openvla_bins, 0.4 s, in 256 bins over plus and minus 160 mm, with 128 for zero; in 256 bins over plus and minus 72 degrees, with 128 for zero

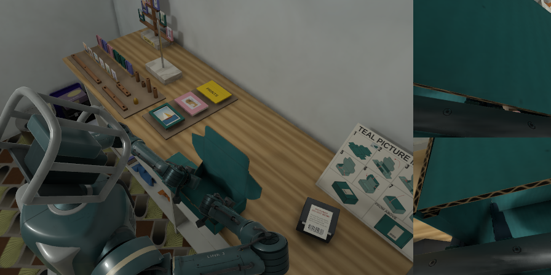R 95 279 1189, 40 30 87, -67 -55 50, 26. L -49 170 1299, 32 17 93, -85 -39 36, 3. Base. Camera 1941, 0 -68 -73

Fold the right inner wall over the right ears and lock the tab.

129 129 126 128 128 128 0 128 128 128 128 128 128 8 128 128 128
